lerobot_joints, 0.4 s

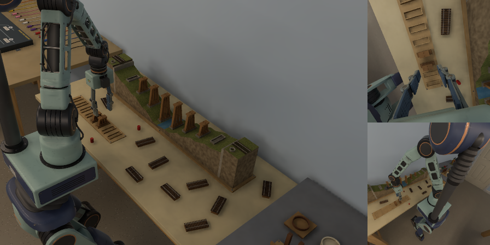R joints -51 19 -13 126 6 35 -57, 323 237 93, 1 -1 -100, 100 1 1, 54. Torso joints 337. Base. Camera -370 -1013 1112, 54 58 -61, 76 -65 6
{"j1.pos": -50.9, "j2.pos": 19.3, "j3.pos": -12.9, "j4.pos": 126.2, "j5.pos": 6.0, "j6.pos": 35.1, "j7.pos": -56.6, "grip.pos": 39, "t1.pos": 336.6, "forward.pos": 0.0, "left.pos": 0.0, "turn_left.pos": 0.0}

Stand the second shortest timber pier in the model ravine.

{"j1.pos": -50.8, "j2.pos": 21.2, "j3.pos": -12.3, "j4.pos": 126.6, "j5.pos": 7.5, "j6.pos": 32.8, "j7.pos": -57.4, "grip.pos": 39, "t1.pos": 336.5, "forward.pos": -0.1, "left.pos": 0.1, "turn_left.pos": 0.0}
